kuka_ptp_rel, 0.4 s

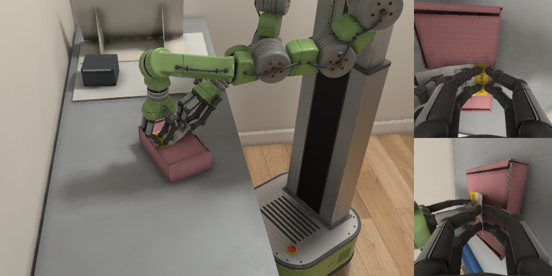R joints -31 -23 26 113 125 89 9, 503 -76 98, 77 -7 -64, -63 8 -77, 0, tips 18 -6 144, 18 4 144, -18 5 144, -18 -6 145. L joints -28 31 43 24 139 120 -18, 588 -73 81, 3 -1 -100, 99 -10 3, 5, tips 18 11 146, 18 -10 146, -18 -10 146, -18 10 146. Torso joints 709. Base. Camera 1112 910 987, -45 -63 -63, -82 58 0

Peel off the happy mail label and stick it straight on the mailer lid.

R: PTP_REL {A1 0.21, A2 0.35, A3 -0.05, A4 -0.33, A5 0.21, A6 -0.04, A7 -0.16}
R: SET_thumb({thumb_x 0.0, thumb_y -8.0, thumb_z 2.6})
R: SET_index({index_x 0.0, index_y 10.0, index_z 4.1})
R: SET_middle({middle_x 0.0, middle_y 9.1, middle_z 3.7})
R: SET_ring({ring_x 0.0, ring_y -11.1, ring_z 5.1})
L: PTP_REL {A1 0.03, A2 0.71, A3 -1.67, A4 -0.03, A5 0.81, A6 -1.36, A7 0.76}
L: GRIP(5.5)
